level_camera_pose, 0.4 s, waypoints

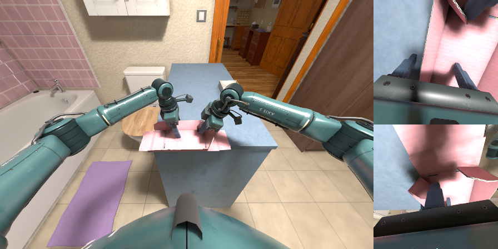R 67 395 404, -37 91 16, -5 16 -99, 0. L -40 411 435, 22 97 7, 3 7 -100, 85. Base. Head 0 42. Camera 1289, 0 67 74, 100 0 0
R517599351463591516495516401000 L490603359522597507503507400085 B500500500 E500500

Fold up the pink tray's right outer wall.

R532599341468592522495521402000 L490606359521597509503508400086
